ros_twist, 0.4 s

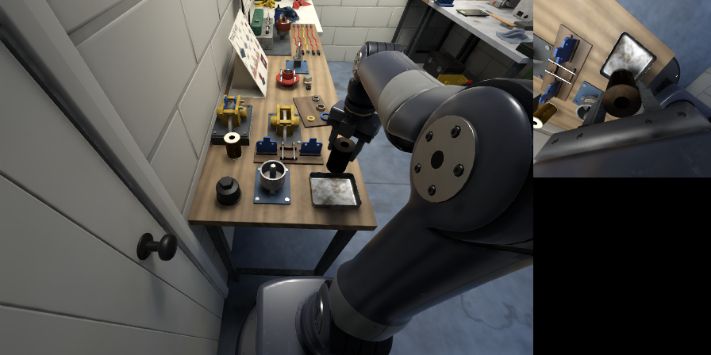R 430 -51 192, 0 1 -100, -65 -76 -1, 54. Base. Camera 16 153 597, 62 0 -78, 0 -100 0

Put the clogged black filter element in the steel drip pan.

twist: {linear: {x: -0.004, y: -0.040, z: -0.164}, angular: {x: -0.01, y: 0.00, z: -0.09}}
gripper: {position: 0.044}
cmd_vel: {linear: {x: 0.000, y: 0.000}, angular: {z: 0.000}}
